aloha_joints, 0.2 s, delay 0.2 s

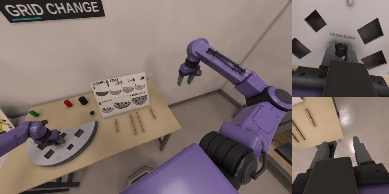R joints 147 87 48 104 -37 -131 78, 425 -474 330, 0 0 -100, -24 -97 0, 58. L joints 100 47 45 78 89 66 -3, 555 360 66, 0 0 -100, 13 99 0, 26. Torso joints 840. Base. Camera 118 -37 733, 58 -31 -75, -47 -88 0
[1.753, 0.819, 0.791, 1.359, 1.561, 1.144, -0.044, 0.27, 2.570, 1.526, 0.836, 1.807, -0.637, -2.290, 1.354, 0.62, 0.840, 0.000, 0.000, 0.000]

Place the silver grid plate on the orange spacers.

[1.767, 0.828, 0.786, 1.390, 1.547, 1.141, -0.021, 0.16, 2.572, 1.534, 0.837, 1.810, -0.637, -2.297, 1.356, 0.62, 0.840, 0.000, 0.000, 0.000]
